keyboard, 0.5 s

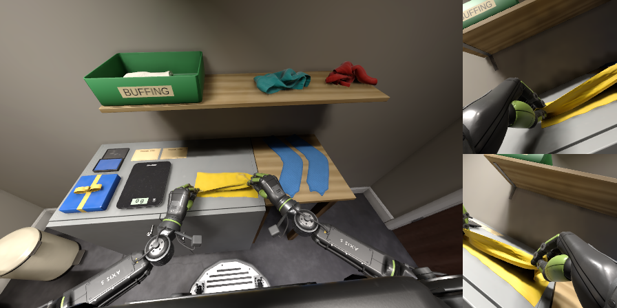R 80 536 320, -54 65 53, -24 -72 65, 0, tips 16 56 118, 25 51 124, 3 53 124, -13 50 121, -27 52 109. L -141 551 296, 25 67 70, 7 71 -70, 0, tips 15 -44 124, 22 -52 126, 2 -47 124, -13 -47 122, -28 -49 109. Base. Camera 1381, 0 74 67, 100 0 0

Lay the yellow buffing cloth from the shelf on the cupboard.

R> d3 r9 w3 i1 q18
